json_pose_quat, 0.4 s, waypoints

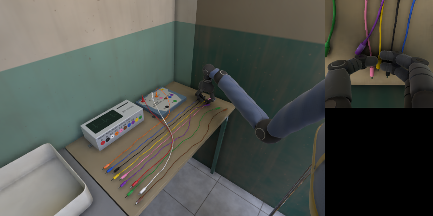R 717 -610 5, 3 -9 -100, 100 -9 4, 4, tips 0 -14 157, 15 11 159, -15 14 159. Base. Camera 309 452 778, 48 -64 -60, -81 -59 -2
{"arm": {"position": [0.717, -0.610, 0.005], "rotation": [0.045, 0.738, 0.673, -0.021], "gripper": 0.004, "thumb": [0.000, -0.014, 0.157], "index": [0.015, 0.011, 0.159], "middle": [-0.015, 0.014, 0.159]}, "base": [0.000, 0.000, 0.000]}

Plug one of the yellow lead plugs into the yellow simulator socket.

{"arm": {"position": [0.717, -0.611, 0.030], "rotation": [0.057, 0.738, 0.672, -0.022], "gripper": 0.000, "thumb": [0.000, -0.005, 0.153], "index": [0.015, 0.005, 0.156], "middle": [-0.015, 0.004, 0.156]}}
